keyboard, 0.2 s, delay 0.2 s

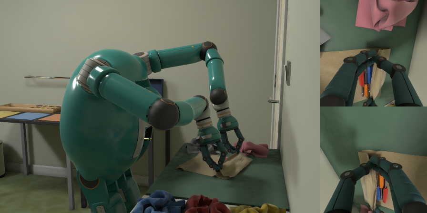R 208 441 1243, 29 94 -18, -82 34 47, 0, tips 0 -7 145, 12 0 146, -12 5 148. L 313 439 1425, 30 94 -17, 81 -35 -47, 0, tips 0 5 145, 12 -3 146, -12 -4 148. Base. Camera 1299, 0 17 98, 100 1 0

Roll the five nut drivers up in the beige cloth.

R> a4 w3 L> a4 w3
